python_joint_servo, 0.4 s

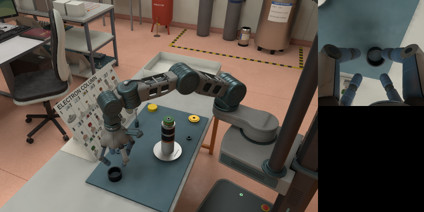R joints -3 -61 56 45 -1 79 -8, 451 480 114, -1 -1 -100, 28 96 -1, 63, tips 0 -41 158, 41 0 157, 0 41 157, -41 0 157. Torso joints 565. Camera -106 949 890, 48 -64 -59, -80 -60 0
arm.servo_j([-0.051, -1.071, 0.972, 0.793, -0.015, 1.387, -0.147])
arm.gripper.move(0.063)
arm.move_thumb(0.000, -0.041, 0.158)
arm.move_index(0.041, 0.000, 0.157)
arm.move_middle(0.000, 0.041, 0.157)
arm.move_ring(-0.041, 0.000, 0.157)
torso.move(0.565)

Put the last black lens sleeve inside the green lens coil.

arm.servo_j([-0.113, -1.009, 1.061, 0.754, 0.001, 1.325, -0.163])
